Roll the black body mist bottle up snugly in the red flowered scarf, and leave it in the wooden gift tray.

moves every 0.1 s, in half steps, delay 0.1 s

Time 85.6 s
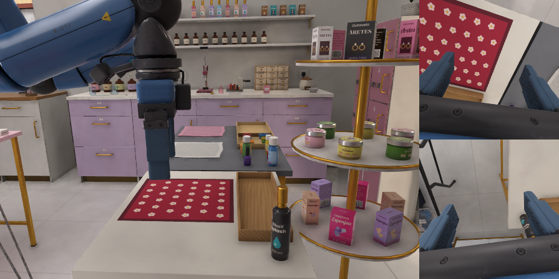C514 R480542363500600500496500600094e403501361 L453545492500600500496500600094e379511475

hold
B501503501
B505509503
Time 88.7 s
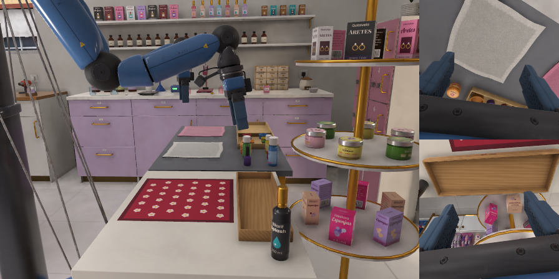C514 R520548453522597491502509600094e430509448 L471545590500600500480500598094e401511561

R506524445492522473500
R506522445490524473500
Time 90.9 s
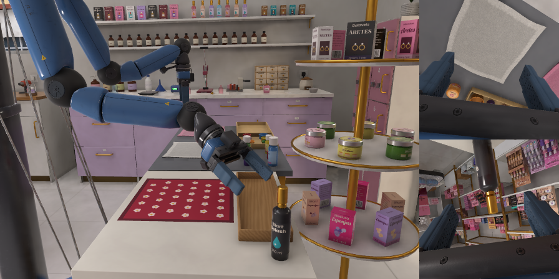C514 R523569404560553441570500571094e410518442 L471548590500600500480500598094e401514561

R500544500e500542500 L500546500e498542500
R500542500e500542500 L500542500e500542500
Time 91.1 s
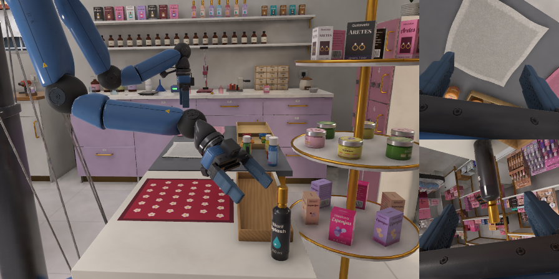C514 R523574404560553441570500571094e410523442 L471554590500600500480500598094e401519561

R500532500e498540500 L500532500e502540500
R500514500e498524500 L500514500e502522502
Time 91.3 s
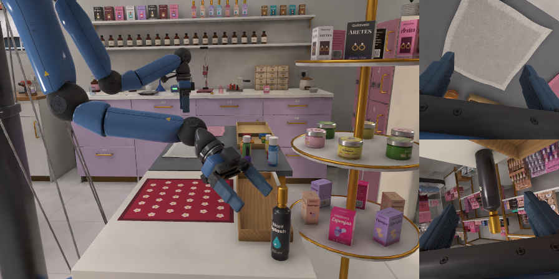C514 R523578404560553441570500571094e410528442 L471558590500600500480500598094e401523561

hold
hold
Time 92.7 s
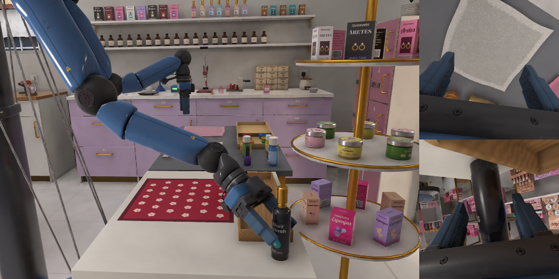C514 R536590390560553440570500571064e431521436 L471558590500600500480500598094e401524561

hold
R498500500500500500463
hold
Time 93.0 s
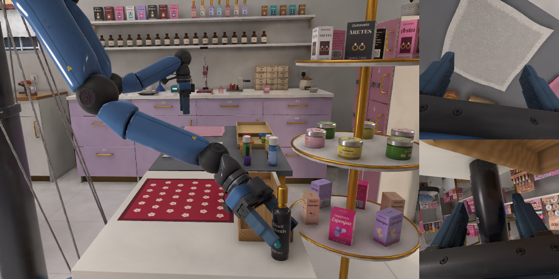C514 R536590390560553440570500571064e431521436 L471558590500600500480500598094e401524561

hold
hold
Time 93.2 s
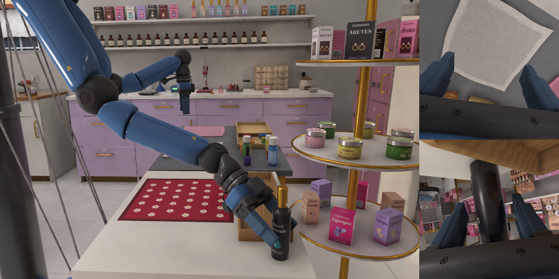C514 R536590390560553440570500571050e431521436 L471558590500600500480500598094e401524561

hold
hold
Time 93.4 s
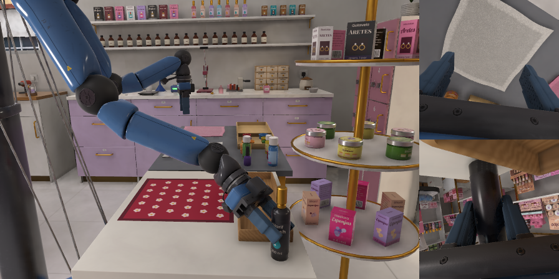C514 R536590390560553440570500571037e431521436 L471558590500600500480500598094e401524561

hold
hold
R500470500
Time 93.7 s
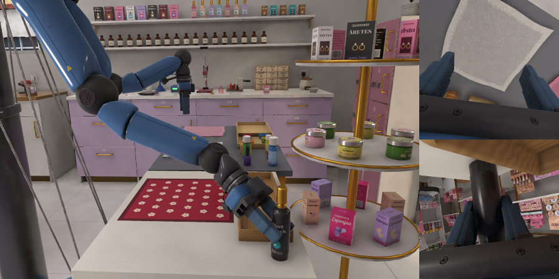C514 R536590390560553440570500571037e431521436 L471558590500600500480500598094e401524561

R498440500
R489422510504504501500
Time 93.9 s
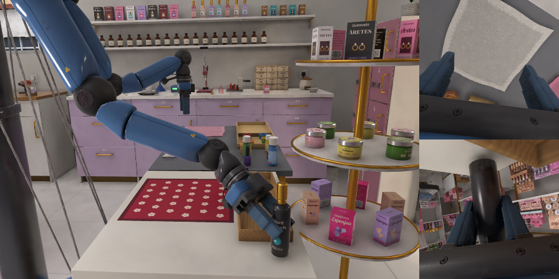C514 R536584390560553441570500571037e427523437 L472558590500600500480500598094e401524561

R477422523510506503500
R460454544521510507500
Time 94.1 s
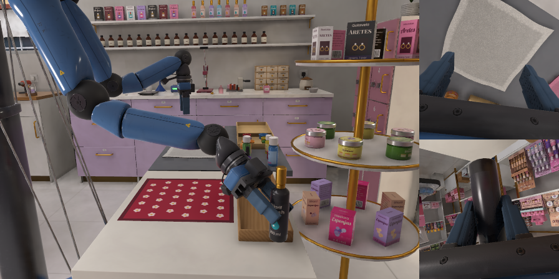C514 R534575392558557441572498570037e422525438 L471558590500600500480500598094e401524561

R446492558528512510500
R441512565532514512500
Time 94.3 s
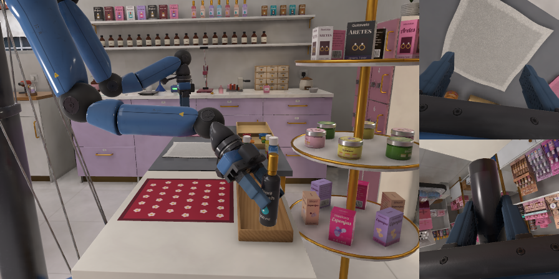C514 R528574399553565445575494566037e418526440 L471558590500600500480500598094e401524561

R441518565532516512500
R441520565532516512500
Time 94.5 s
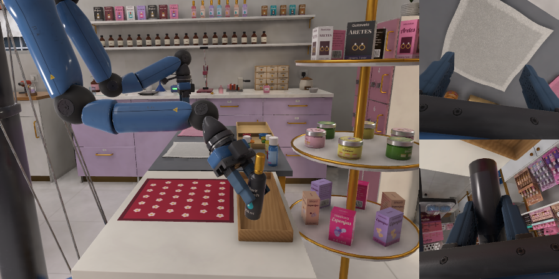C514 R521576406547573451579489560037e414527441 L471558590500600500480500598094e401524561

R439520565532516514500
R439518565534516513500
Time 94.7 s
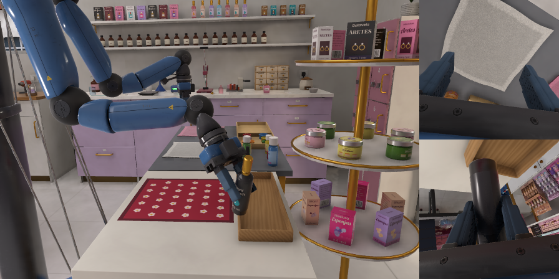C514 R515578413541581458583486554037e411528442 L471558590500600500480500598094e401524561

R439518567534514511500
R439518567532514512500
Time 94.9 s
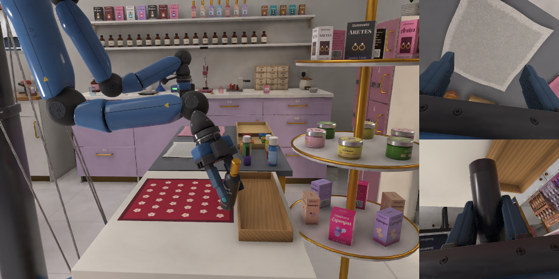C514 R508580421536587467586483548037e407529442 L471558590500600500480500598094e401524561

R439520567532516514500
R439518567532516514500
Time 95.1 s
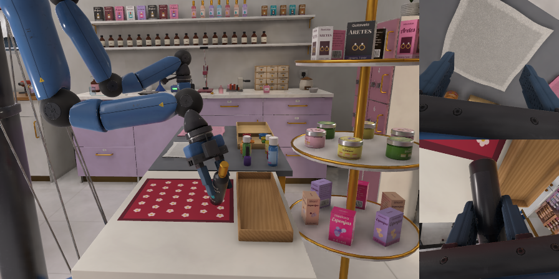C514 R501582428530593476589482541037e404529443 L471558590500600500480500598094e401524561

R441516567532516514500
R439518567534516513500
